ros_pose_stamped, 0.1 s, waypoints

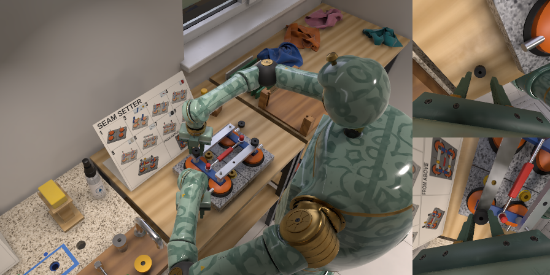R 495 -30 150, 0 1 -100, -95 -32 0, 29. L 396 155 61, 0 -1 -100, -86 -50 1, 43. Base. Camera 114 613 1123, 30 -57 -77, -87 -49 2
right_pose: {position: {x: 0.4946, y: -0.0302, z: 0.1498}, orientation: {x: -0.814, y: 0.581, z: 0.003, w: 0.001}}
right_gripper: {position: 0.0294}
left_pose: {position: {x: 0.3955, y: 0.1548, z: 0.0607}, orientation: {x: 0.867, y: -0.498, z: 0.000, w: 0.004}}
left_gripper: {position: 0.0428}
base: {forward: 0.0000, left: 0.0000, turn_left: 0.000}

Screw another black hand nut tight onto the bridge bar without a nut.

right_pose: {position: {x: 0.4942, y: -0.0312, z: 0.1502}, orientation: {x: -0.818, y: 0.576, z: 0.003, w: 0.001}}
right_gripper: {position: 0.0177}
left_pose: {position: {x: 0.3959, y: 0.1541, z: 0.0615}, orientation: {x: 0.867, y: -0.498, z: -0.001, w: 0.004}}
base: {forward: 0.0001, left: 0.0002, turn_left: -0.001}
